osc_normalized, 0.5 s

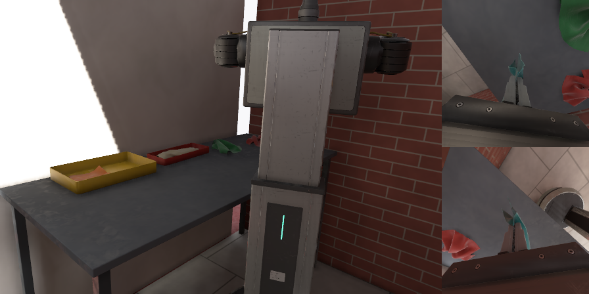R 622 -50 189, -2 3 -100, -87 -49 1, 2. L 515 139 189, 1 -4 -100, 87 49 -1, 2. Base. Camera -1043 -47 448, 93 27 -25, 29 -96 4

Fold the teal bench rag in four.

[0.002, 0.000, 0.002, 0.000, -0.002, 0.008, 1.00, 0.000, 0.000, 0.000, 0.000, 0.000, 0.000, 1.00, 0.000, 0.000, 0.000]
